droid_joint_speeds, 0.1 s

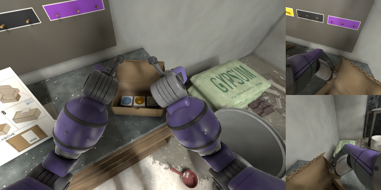R joints 38 12 -35 122 -26 -96 106, 516 -102 175, 62 29 -73, 43 -90 1, 0, tips 17 40 124, 22 56 127, 4 52 124, -12 52 121. L joints 37 12 -29 122 -19 -88 97, 531 104 176, 57 -38 -73, -55 -83 0, 0, tips 18 -43 123, 21 -60 126, 4 -55 124, -13 -53 121. Torso joints 461. Base. Head -2 54. Camera 145 -2 558, 58 -2 -81, -3 -100 0

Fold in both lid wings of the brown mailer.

[-0.27, 0.05, -0.17, 0.06, -0.32, 0.32, 0.43, 0.99, -0.006, -0.019, 0.006, -0.002, 0.010, 0.008, -0.002, 0.009, 0.008, 0.000, 0.000, 0.000, -0.32, 0.03, -0.09, 0.09, -0.29, 0.40, 0.35, 1.00, 0.000, 0.000, 0.000, 0.000, 0.000, 0.000, 0.000, 0.000, 0.000, 0.000, 0.000, 0.000, 0.001, 0.000, 0.000, 0.00, 0.00, 0.00]
